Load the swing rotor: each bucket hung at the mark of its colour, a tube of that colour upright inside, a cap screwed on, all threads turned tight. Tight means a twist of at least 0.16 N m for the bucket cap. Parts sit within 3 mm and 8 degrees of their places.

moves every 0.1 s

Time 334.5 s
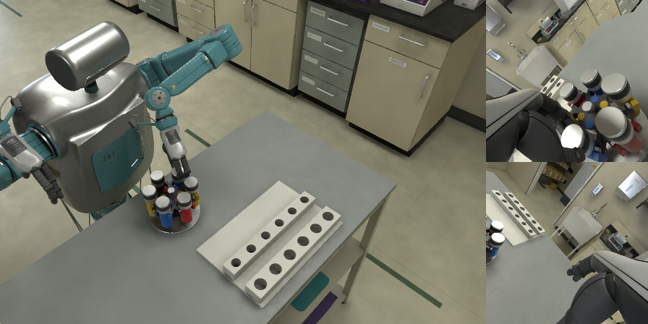C545 R386675406500600500583500443096t515488623i521606624m504606625e326674381 L452721462501600500444501583031t515476624i522430626m504431625e486655536

hold
hold
L500501499500512500500
L500501499500524500500t504473491e510512521
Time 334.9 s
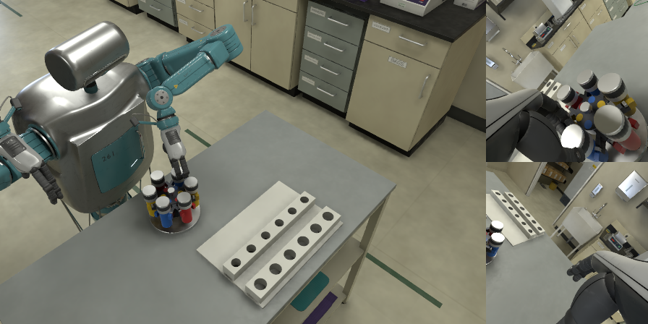C545 R385675405500600500582500443096t515488623i521606624m504606625e326674381 L452721462501600500454501589031t515476624i522430626m504431625e487656537

L501501500500533501500
L501501499500538501500
L500501499499538500500e508517521
L500501499499535500500
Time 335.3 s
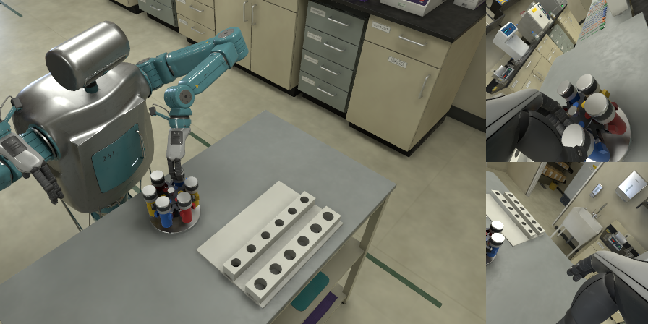C545 R386675406500600500583500443096t515488623i521606624m504606625e326674381 L453721462501600499504501600031t519477624i522430626m504432625e491664548

L499501499500530500500
L499501499500526501500t498473492m500505498
L498501500500522501500
L498501500500517500500t495473491
